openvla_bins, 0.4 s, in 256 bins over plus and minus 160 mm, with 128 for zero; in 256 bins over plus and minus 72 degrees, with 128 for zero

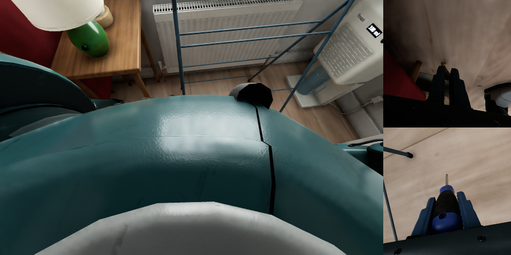R 388 120 717, 44 16 89, 6 98 -21, 32. L -423 55 789, -15 83 53, 99 13 7, 9. Base. Head 18 69. Camera 918, 0 -36 -93

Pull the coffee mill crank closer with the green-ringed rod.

128 128 128 128 128 128 0 133 131 125 128 131 122 0 128 128 128 128 128
